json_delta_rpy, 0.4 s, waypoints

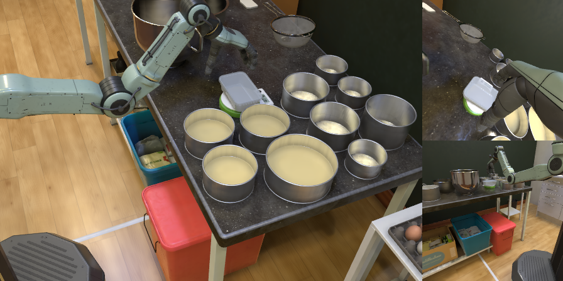R 620 -530 821, 0 -1 -100, 71 -70 1, 115, tips 19 -12 148, 27 123 150, 5 124 150, -16 125 145. Camera -559 -901 1698, 67 24 -70, 37 -93 4

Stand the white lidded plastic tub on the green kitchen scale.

{"arm": {"position": {"x": -17.6, "y": 17.6, "z": 21.8}, "rotation": {"roll": 0.4, "pitch": 0.4, "yaw": 0.1}, "thumb": {"thumb_x": 0.0, "thumb_y": -1.1, "thumb_z": 0.3}, "index": {"index_x": 0.0, "index_y": 2.2, "index_z": 0.0}, "middle": {"middle_x": 0.0, "middle_y": 1.7, "middle_z": 0.0}, "ring": {"ring_x": 0.1, "ring_y": 0.5, "ring_z": 0.0}}}
